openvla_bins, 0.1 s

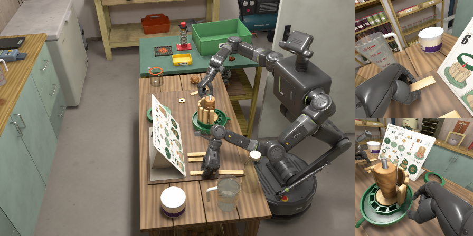R 176 -118 1889, 18 94 30, -93 27 -26, 16, tips 15 25 125, 16 70 126, 6 43 74, -10 40 66, -21 39 60. L 127 274 1596, -32 72 61, -4 -65 76, 9, tips 16 -30 124, 16 -63 125, 6 -43 71, -10 -40 63, -21 -39 57. Base. Camera 1286, -4 -75 -66

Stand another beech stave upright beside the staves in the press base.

128 128 128 128 128 128 43 128 128 128 128 128 128 128 128 128 128 128 128 128 128 128 128 126 127 128 128 128 0 128 127 128 128 129 128 128 128 127 128 128 128 128 128 127 128 128 128
